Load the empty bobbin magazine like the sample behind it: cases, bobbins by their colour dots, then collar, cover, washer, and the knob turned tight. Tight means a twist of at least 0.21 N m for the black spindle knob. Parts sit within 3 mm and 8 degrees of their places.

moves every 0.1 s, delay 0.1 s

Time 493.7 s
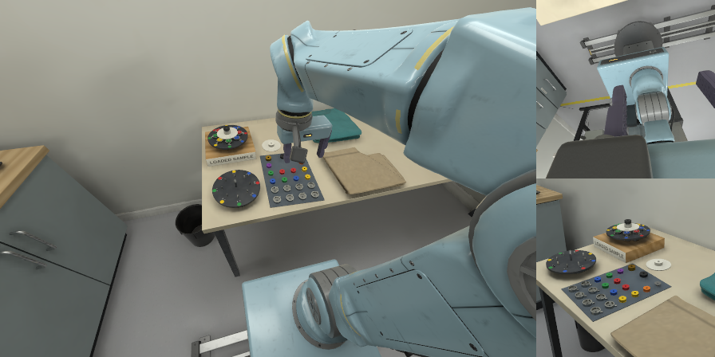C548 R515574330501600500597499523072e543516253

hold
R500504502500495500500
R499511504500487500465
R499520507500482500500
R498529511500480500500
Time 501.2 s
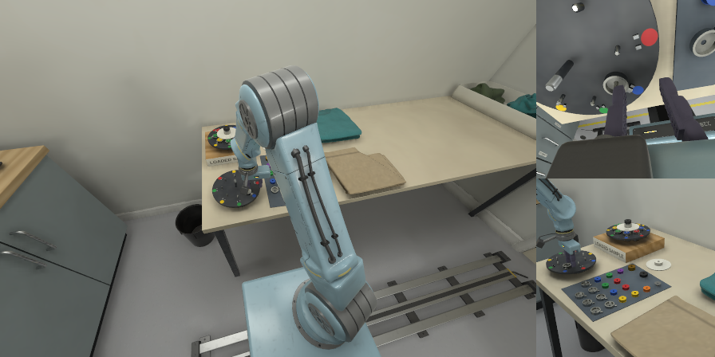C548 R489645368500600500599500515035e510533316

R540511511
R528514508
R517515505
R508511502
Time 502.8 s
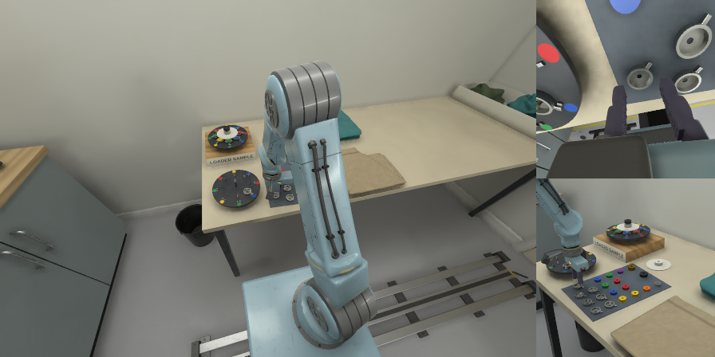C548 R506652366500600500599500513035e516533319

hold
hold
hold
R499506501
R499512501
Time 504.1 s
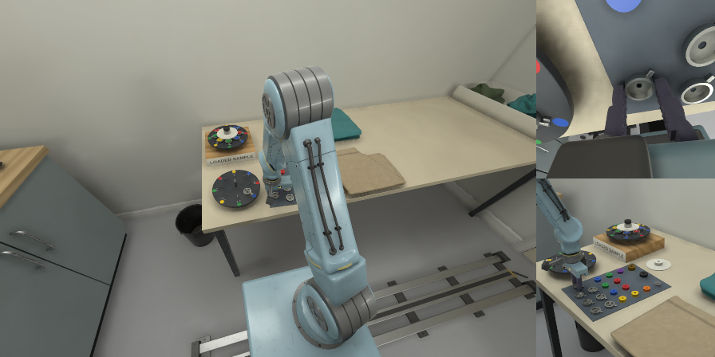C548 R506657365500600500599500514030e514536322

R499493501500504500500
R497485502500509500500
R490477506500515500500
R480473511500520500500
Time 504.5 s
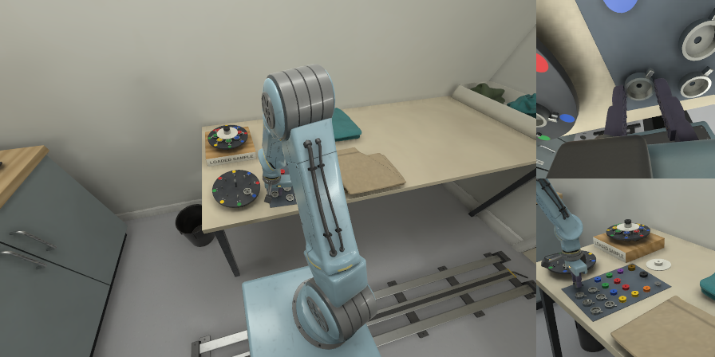C548 R505653366500600500600500504030e513534318

R468476516500522500500
R459482519500523500500
R458490520500523500500
R465496517500523501500
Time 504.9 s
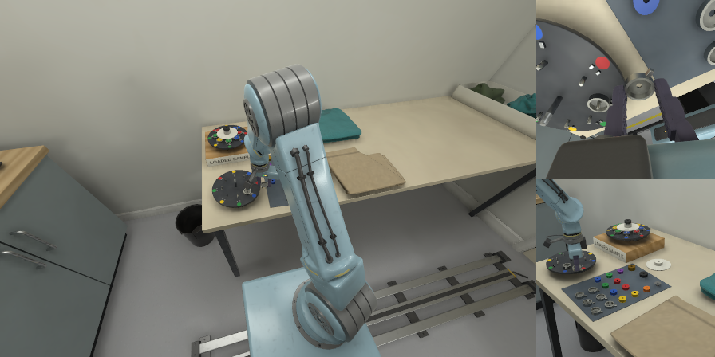C548 R490643373501600500596499470030e503536315

R475501514500523501500e476513502
R483503510500521501500
R491502505500513500500
hold
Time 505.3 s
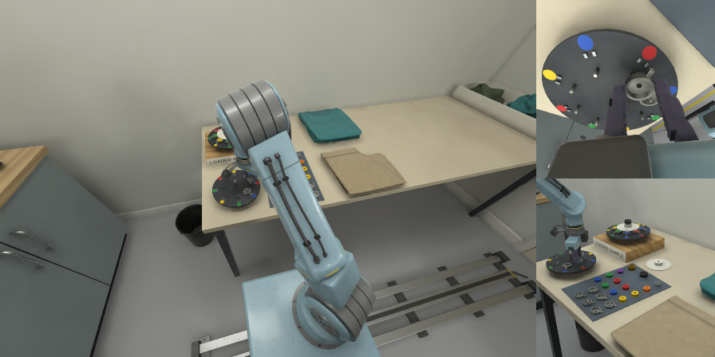C548 R480644378500600500582500442030e495540316

R500500500
hold
hold
R500503500
R501506500
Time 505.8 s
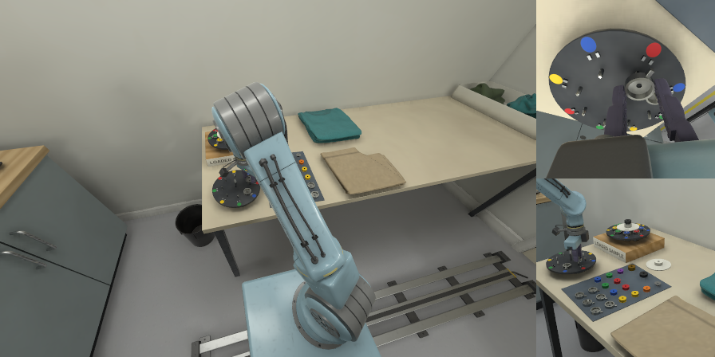C548 R480644378500600500581500441030e495541316

R501508500
R500509500
R500510500
R500509500
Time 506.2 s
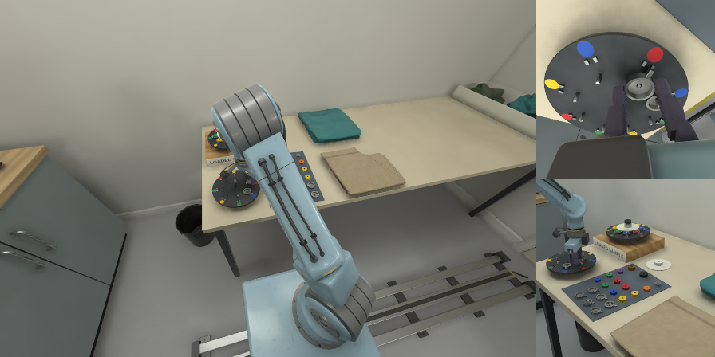C548 R480648378500600500581500441030e494542318

hold
R500501500
hold
hold
R500500500500500500510
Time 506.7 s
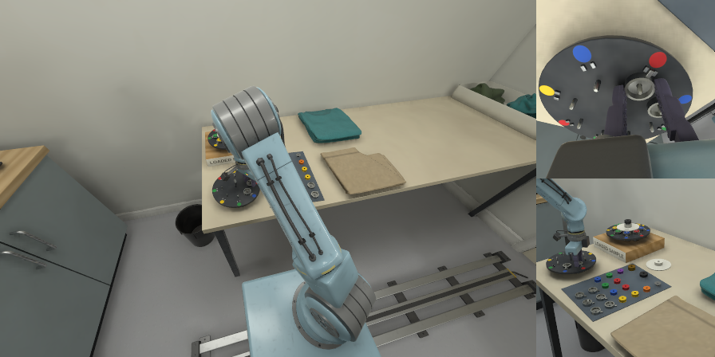C548 R480650378500600500581500441030e494543318

R500500500500500500505
hold
hold
hold
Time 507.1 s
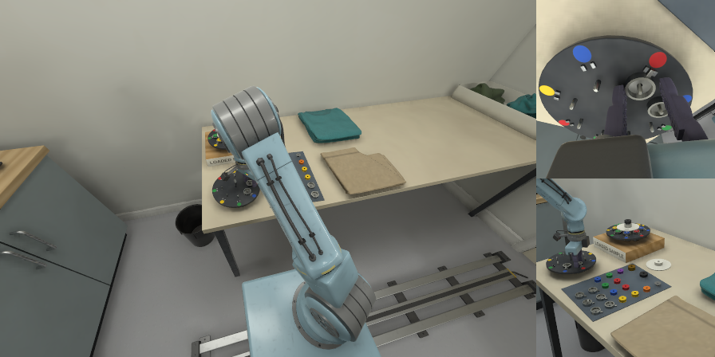C548 R480650378500600500581500441035e494543318

hold
R501497500500499500500
R502490499500498500500
R510487496500493500500
R524490490500487500500
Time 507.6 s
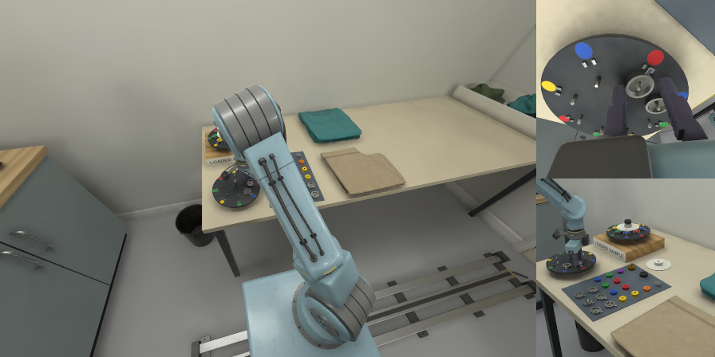C548 R482646378500600500584500445035e496540317

R541497485500484499500
R553499481500483499500
R551502480500482500500
R551504480500482500500
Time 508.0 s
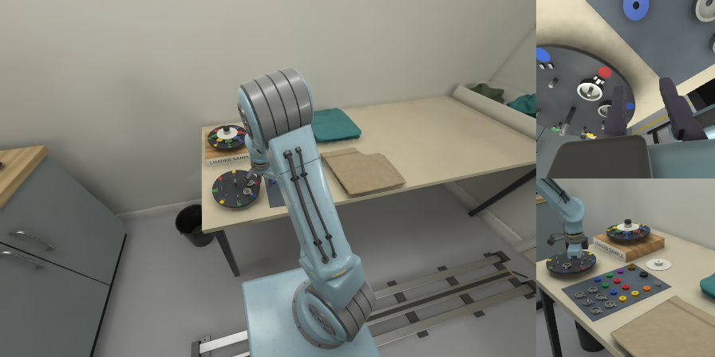C548 R501645371500600501595500468035e509533315

R548507482500483499500
R541510484499483499500
R531512488499482499500
R520513492500482500500
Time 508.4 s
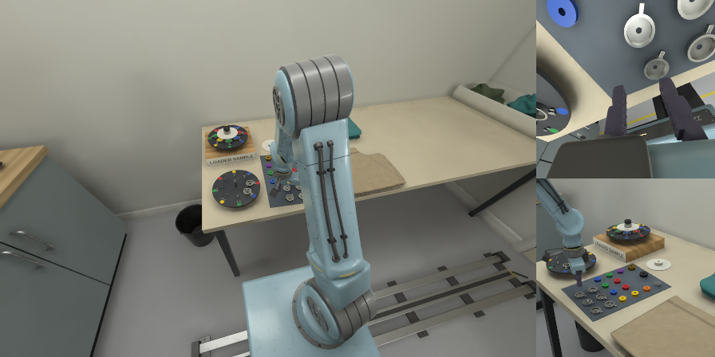C548 R519649364500600500600500494035e520530316

R509511495500487500500
R503505498500494500500
hold
hold
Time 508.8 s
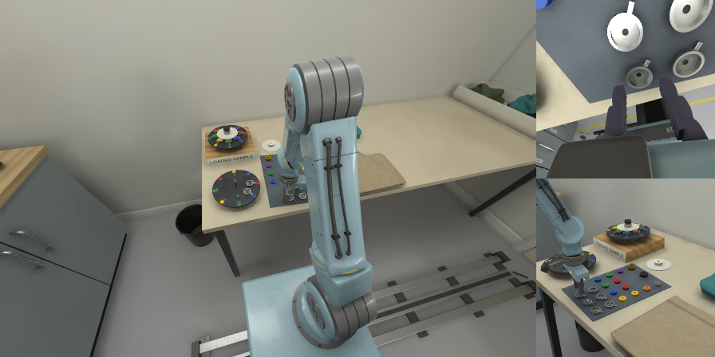C548 R521652363500600500600500506035e523531318

R500500500
R500504500
R500510500
R500514500
R500512500500500499500
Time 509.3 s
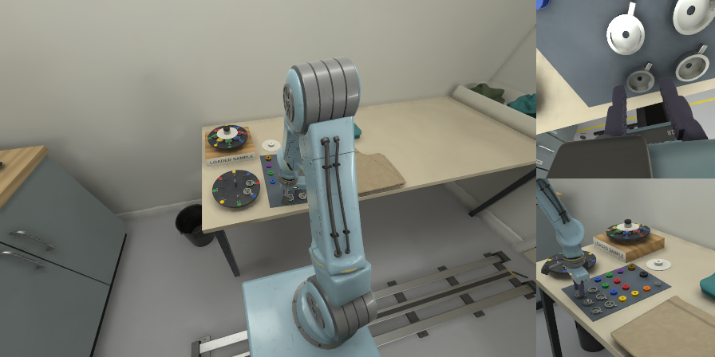C548 R521655363500600500600500506035e523533321

R500508500
hold
hold
R500500500500500500465
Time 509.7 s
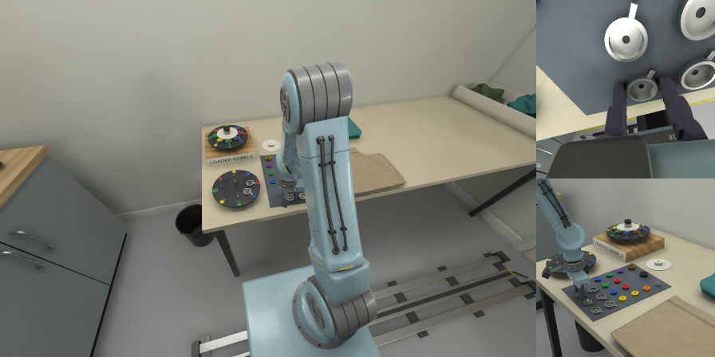C548 R521658363500600500600500506035e522534323

hold
hold
hold
hold
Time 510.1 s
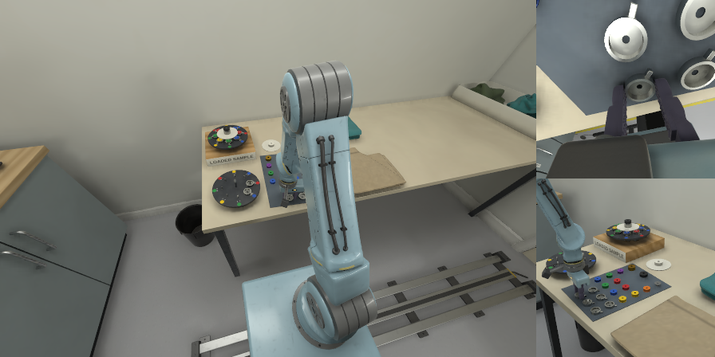C548 R521658363500600500600500506030e522534323

hold
R500498500
R500492500
R498485501
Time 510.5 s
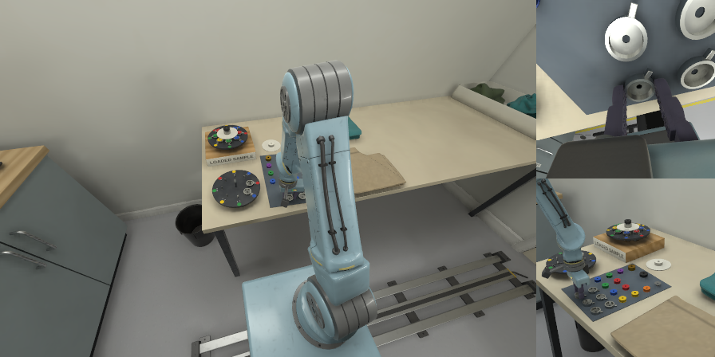C548 R521656363500600500600500506030e522533321

R489479505
R478476510
R466478515
R457482520500500501500
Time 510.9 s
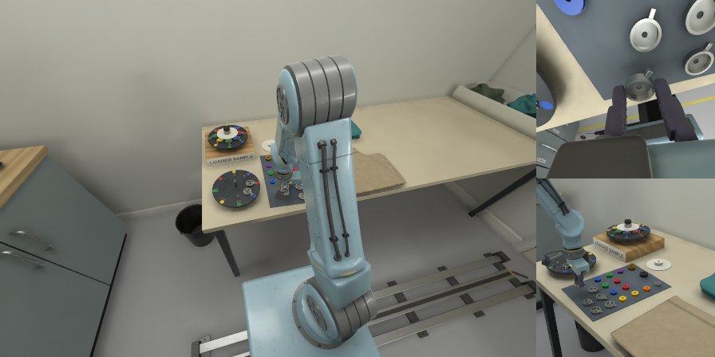C548 R512647367501600500600499506030e518531316

R451487523
R450491523
R450495523500499500500
R451498523
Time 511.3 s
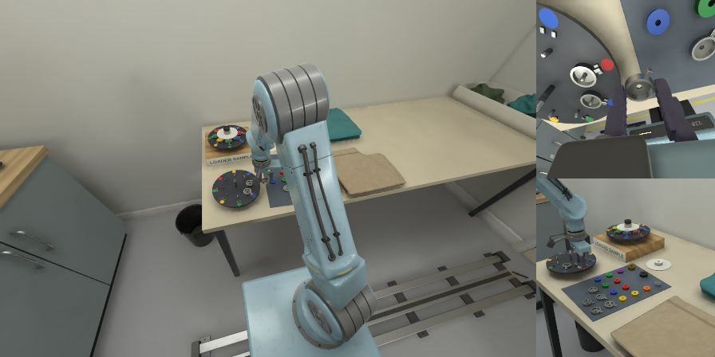C548 R491642377500600500600500506030e508535318

R457501520
R463502517
R475504512
R483505508
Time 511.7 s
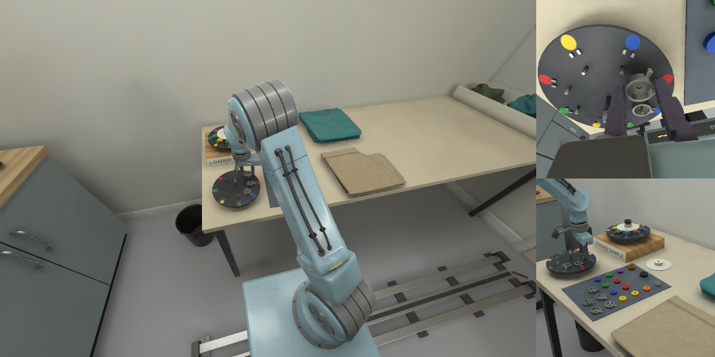C548 R475643384500600500600500506030e500542322

R492504504
hold
R500500500
hold
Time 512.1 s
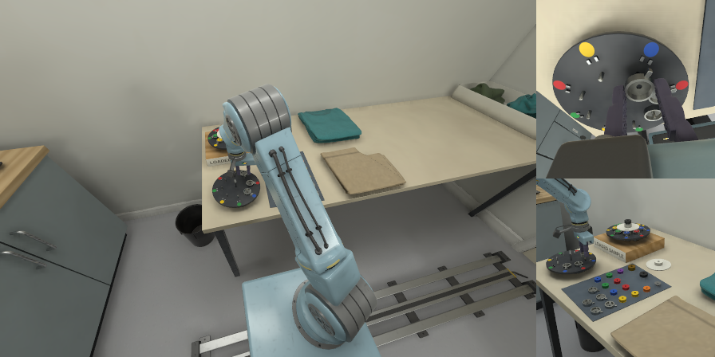C548 R473644385500600500600500506030e498544323

hold
R501503501
R501506501500501500500
R500509500
R500510500
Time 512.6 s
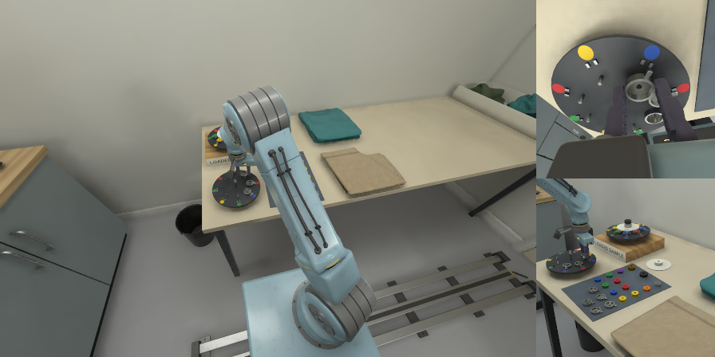C548 R473647385500600500600500506030e498545324

R500509500
R500507500
R500505500
hold
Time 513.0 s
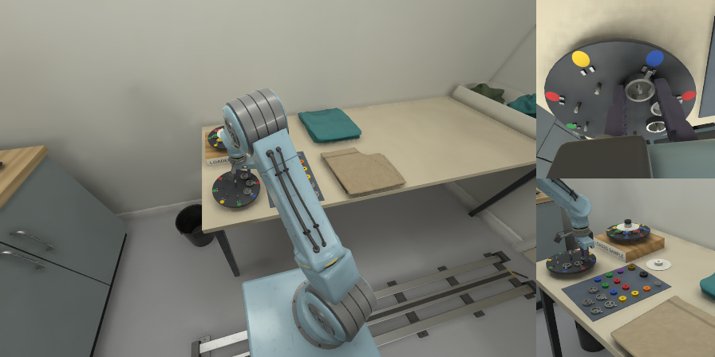C548 R473650385500600500600500506030e497546325

hold
hold
R500500500500500500510
R500499500500500500505
hold
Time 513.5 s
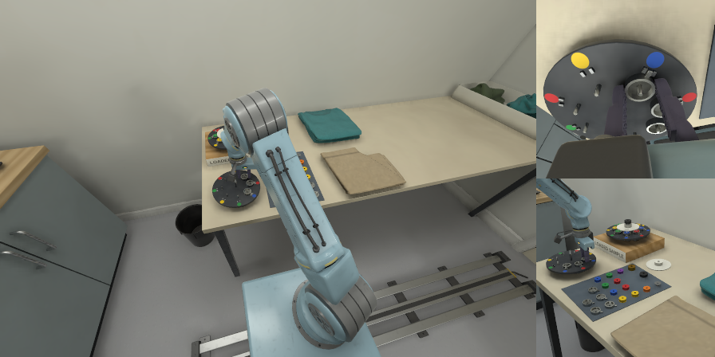C548 R473650385500600500600500505035e497546325

R500500500
R500497500
R500490500
R507486498500499500500
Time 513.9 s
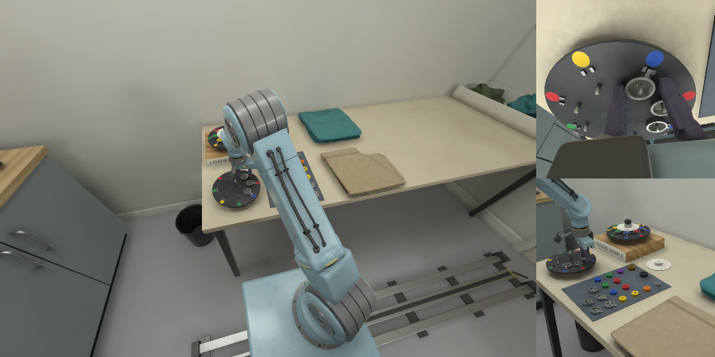C548 R473648385500600500600500506035e498545325

R519488495500498500500
R533491493500497500500
R543495490500496500500
R548498489500496500500
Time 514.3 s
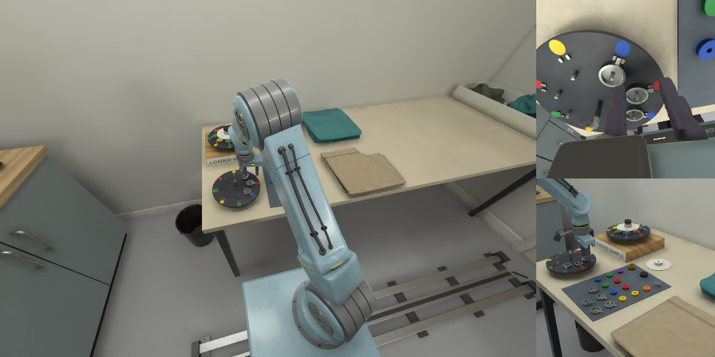C548 R486644382500600500600500510035e506539322

R550501488500497500500
R548504489500497500500
R547507489500496500500
R543510490500496499500
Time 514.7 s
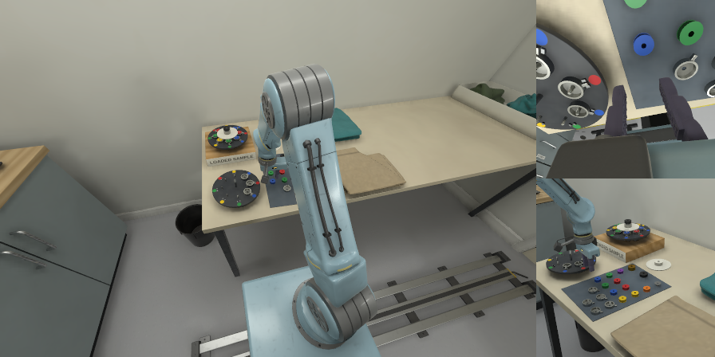C548 R507645377499600500599501515035e517534321

R535512492500497499500
R525514494500497500500
R515514497500497500500
R507511499500497499500
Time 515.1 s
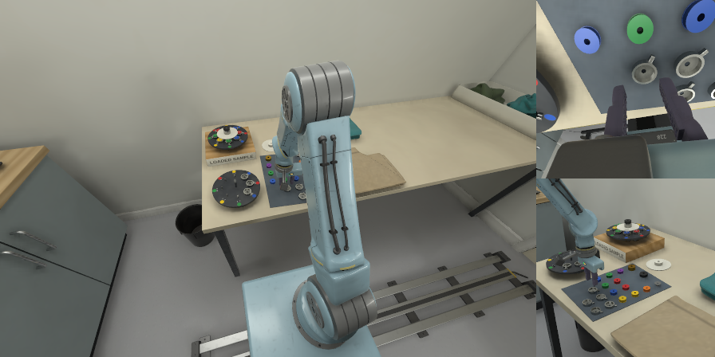C548 R518651375499600501598500520035e523535324

R502505499
R500501499500500500500
R500499500
hold
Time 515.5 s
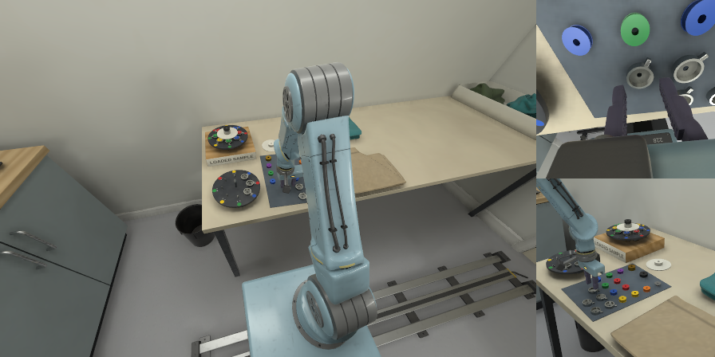C548 R519652375500600500598500521035e523535325

R500503501
R499510500
R499513500
R500511500
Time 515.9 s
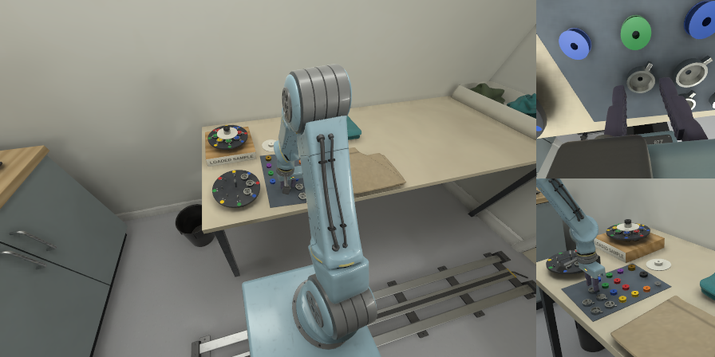C548 R519656375500600500598500521035e523537327

R500507500
hold
hold
R500500500500500500465
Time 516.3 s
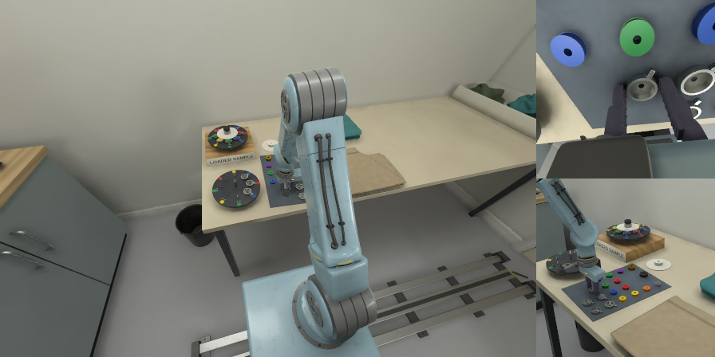C548 R519657375500600500598500521035e522538328

hold
hold
hold
hold
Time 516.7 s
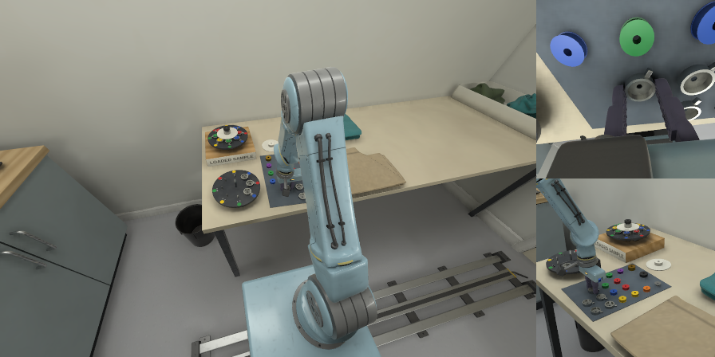C548 R519658375500600500598500521030e522538328

hold
R500499500
R500493500500499500500
R498486500500498500500
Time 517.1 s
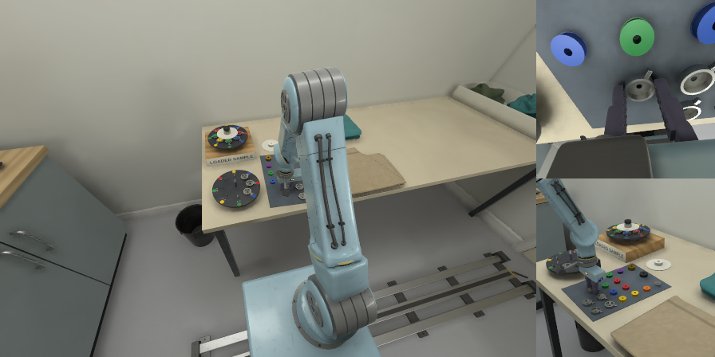C548 R519656375500600500598500522030e523537327

R491479501500494500500
R482475503500490500500
R470477504499488500500e488494486
R460480507500488500500
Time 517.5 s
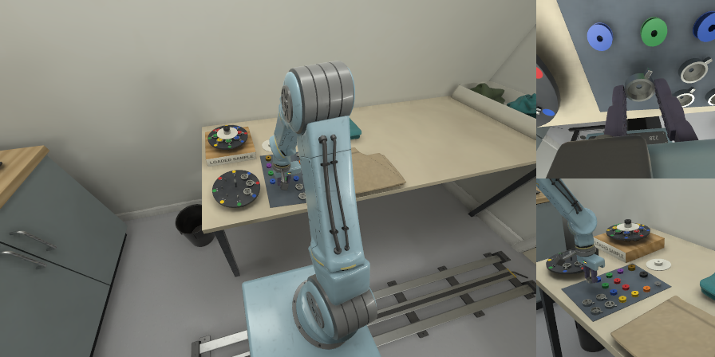C548 R511647376500600500594500534030e520534322

R454486508500488500500
R452489509500489500500
R450493509500488500500
R450496509500488500500
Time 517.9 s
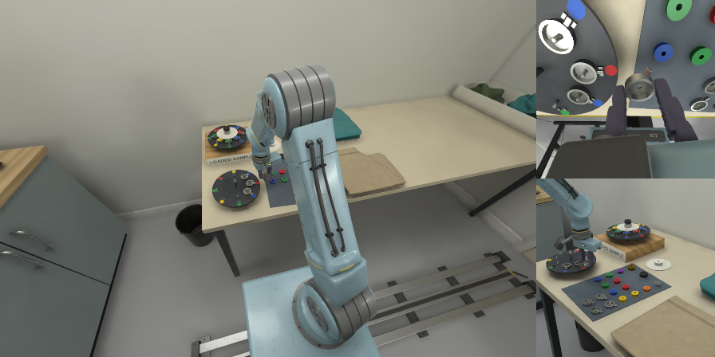C548 R490641379500600500586500550030e512536321

R452498509500489500500
R453500509500488500500
R459503507500488500500
R466505506500489501500
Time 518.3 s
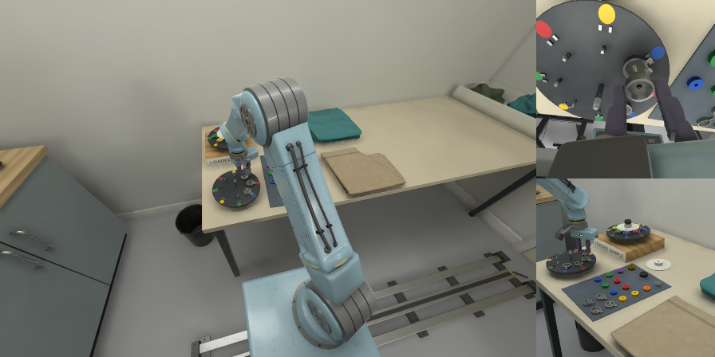C548 R471641383501600500576500565030e503542324

R477506504500489501500
R485506502500489500500
R494504501500493500500
hold
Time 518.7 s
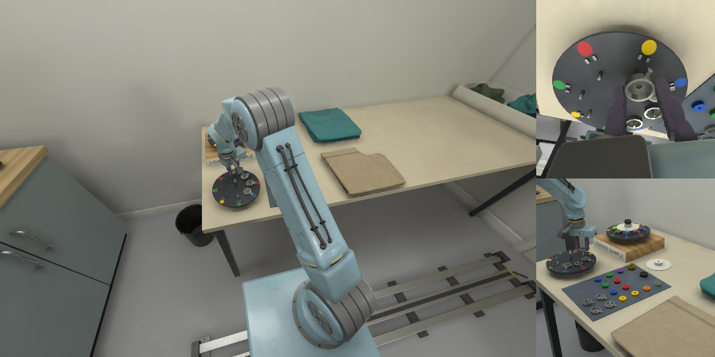C548 R463644384500600500566500575030e500546327

R500500500
hold
hold
hold
R500503500501500500500
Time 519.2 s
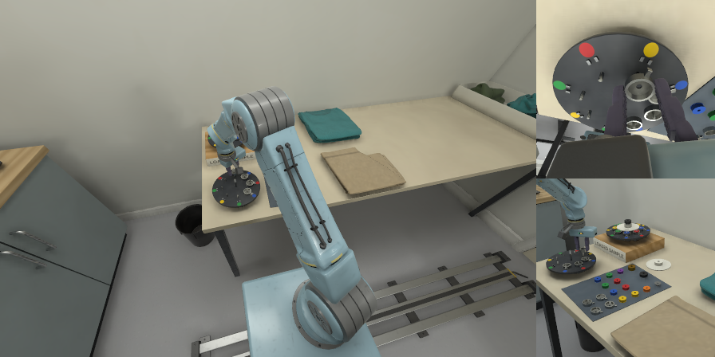C548 R463644384500600500566500575030e500546327

R500506500501500499500
R500509500
R501510500
R501510500
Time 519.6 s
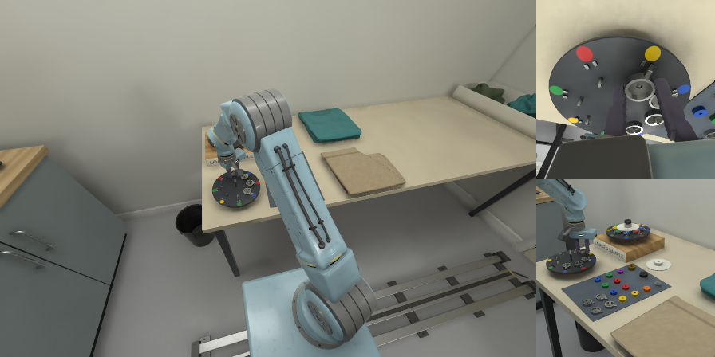C548 R463647384501600501566499575030e499547328

R500508501
R500505500
hold
R500500500
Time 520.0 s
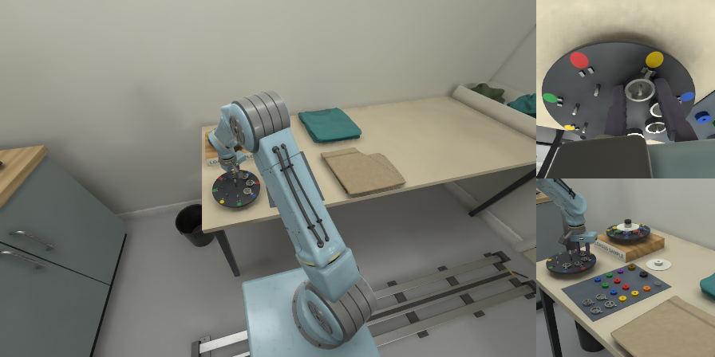C548 R463650384501600501566499575030e498548329

hold
R500500500500500500510
R500500500500500500505
hold
hold
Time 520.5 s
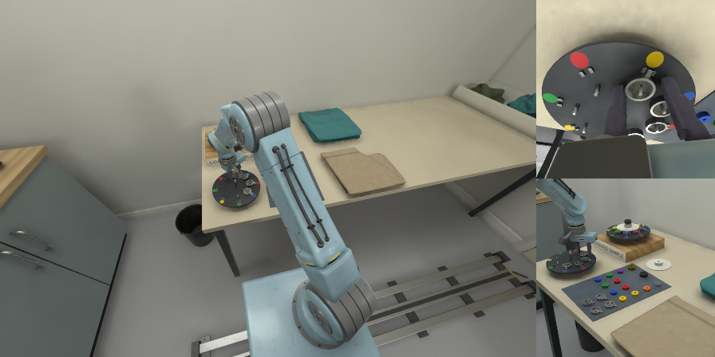C548 R463650384501600501566499575035e498548329

R500499500
R500493499500501500500
R503486498500502500500
R515485495500505500500
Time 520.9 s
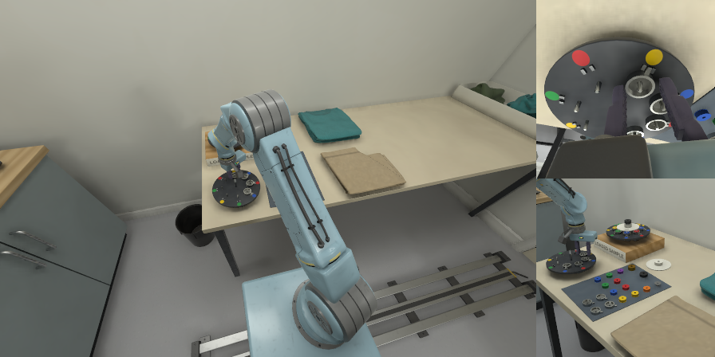C548 R464647384501600501567499574035e499546327

R529488492500508500500
R540491489500510500500
R547494486500511500500
R550498486500510501500
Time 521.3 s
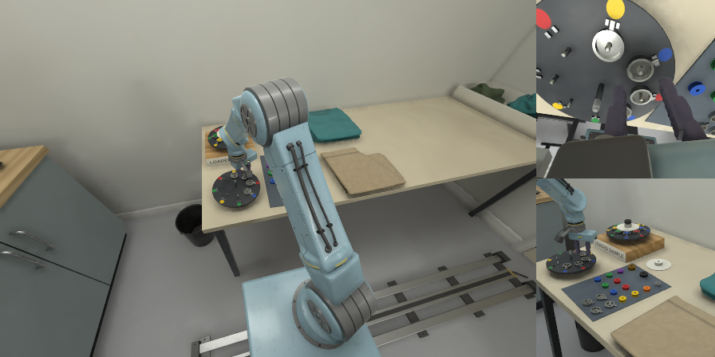C548 R480643379501600501577499564035e508538322

R551499485500510501500
R551500485500510500500
R551502485500510500500
R551504486499510500500
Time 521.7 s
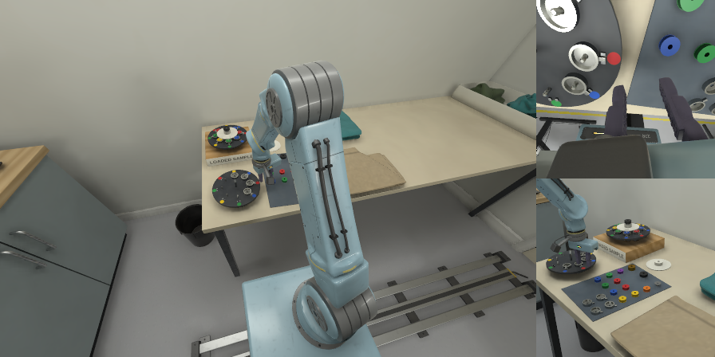C548 R502643373500600501586500552035e519532318

R550506486499511500500
R550508485500511499500
R548510486500510499500
R541512489500510500500
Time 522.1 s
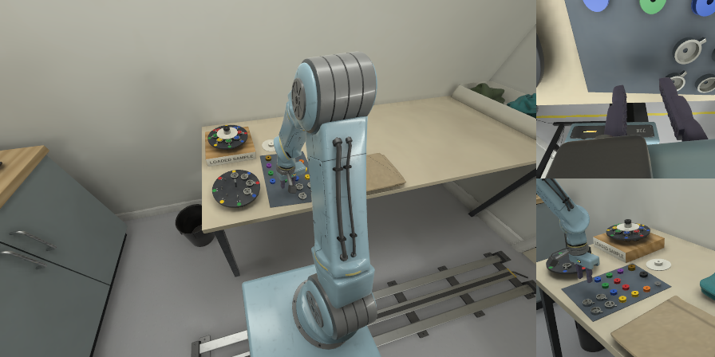C548 R523646367500600501593500538035e528529317

R534515491500510500500
R521515494500510500500
R511513498500509500500
R505508500500506500500
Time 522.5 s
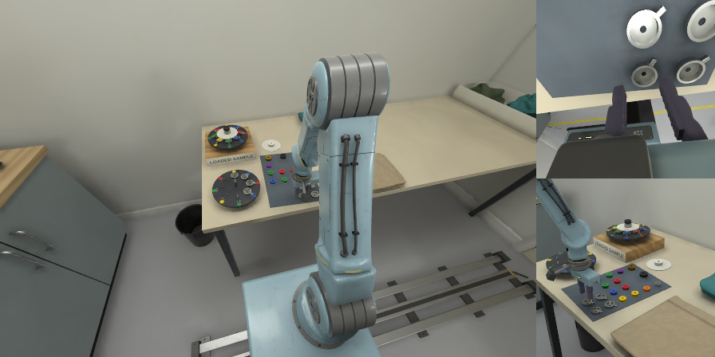C548 R534652364500600501597500524035e532531320

R501503500
hold
hold
R500504501
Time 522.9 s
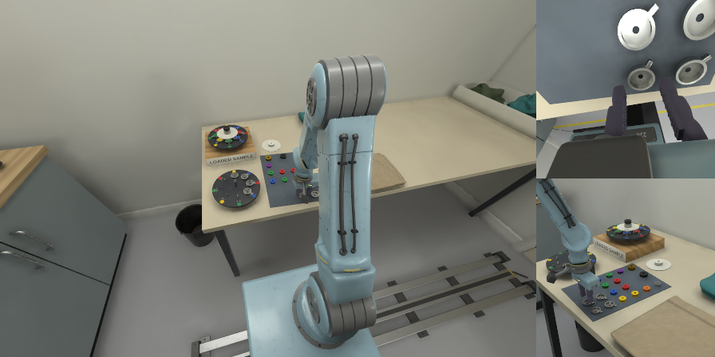C548 R534653364500600501598500521035e532531321

R501509501
R501510500
R500509499499500500465
R500505500
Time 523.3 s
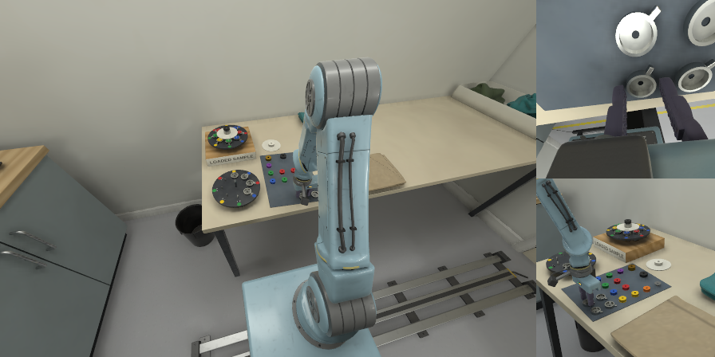C548 R534657364500600500598500522032e532533324

hold
hold
hold
hold
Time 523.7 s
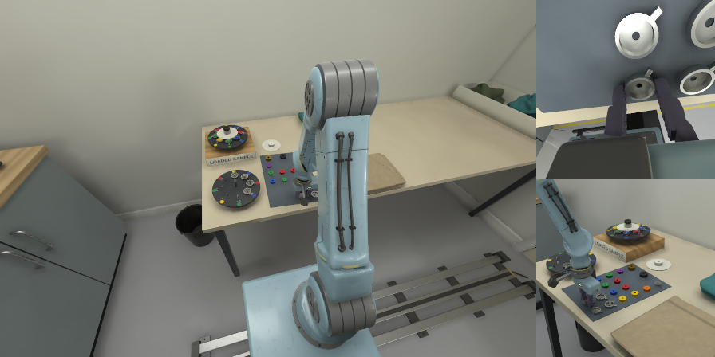C548 R534657364500600500598500522030e532533324

R500499500500499500500
R500493500500497500500
R499484500500494500500
R493474500501488500500
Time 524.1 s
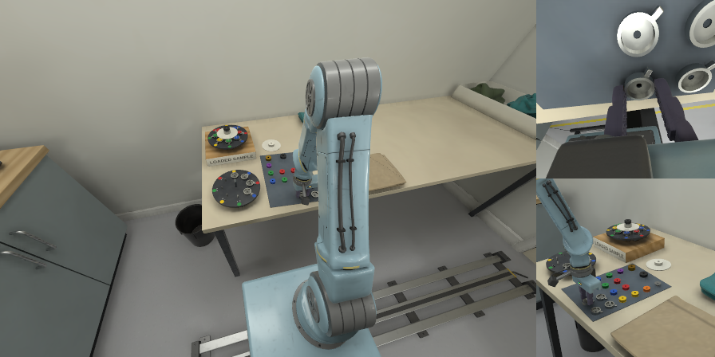C548 R534654364500600500597500526030e532532322

R485468501500483500500
R472466503500480500500
R460469505500479500500
R453474507500479500500
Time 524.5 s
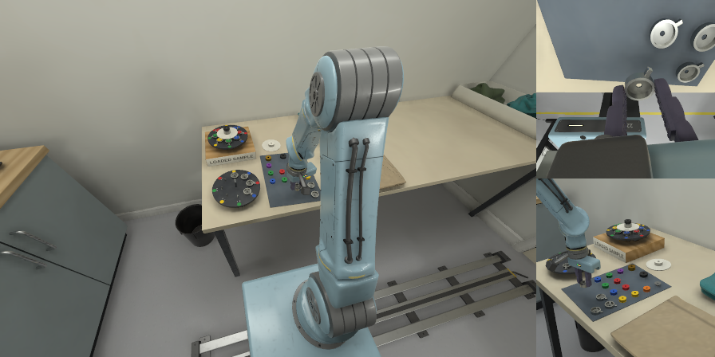C548 R523640366500600500586500552030e530526312

R450480508500480500500e482499494
R449487508500480500500
R447491508500480500500
R447494509500480500500
